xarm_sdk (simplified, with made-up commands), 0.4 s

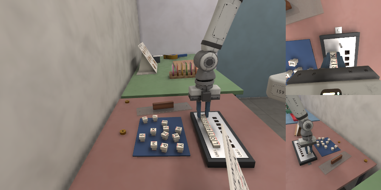R 489 -119 45, 0 0 -100, -91 41 0, 20. Base. Camera 894 394 397, -27 -89 -37, -94 32 -9
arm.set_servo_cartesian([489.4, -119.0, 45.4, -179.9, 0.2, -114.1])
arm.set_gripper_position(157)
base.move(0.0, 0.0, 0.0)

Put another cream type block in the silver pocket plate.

arm.set_servo_cartesian([488.9, -118.9, 42.3, -179.8, 0.2, -114.1])
arm.set_gripper_position(272)
base.move(-0.1, 0.0, 0.0)
